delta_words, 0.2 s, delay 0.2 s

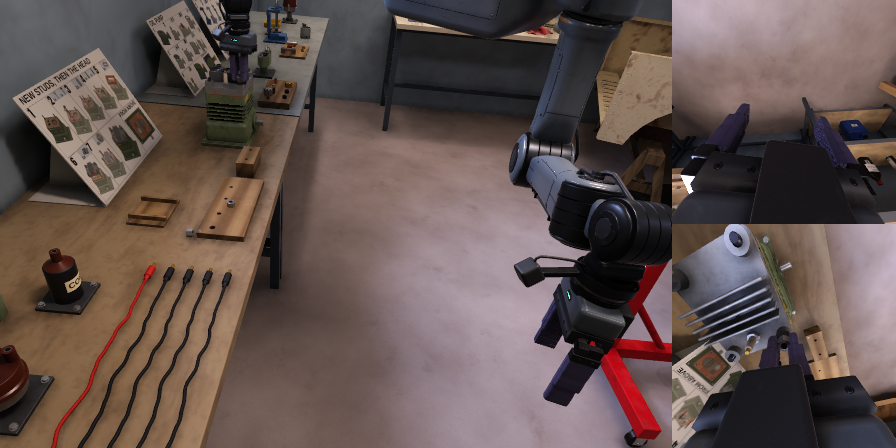R -250 453 1398, 0 100 0, 97 0 -25, 16. L 324 481 408, -11 99 -6, -26 -9 -96, 94. Base. Camera 673, 5 57 82, 100 -8 0

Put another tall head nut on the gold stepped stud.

R left 1 cw 53 close 16 L right 0 B500500500
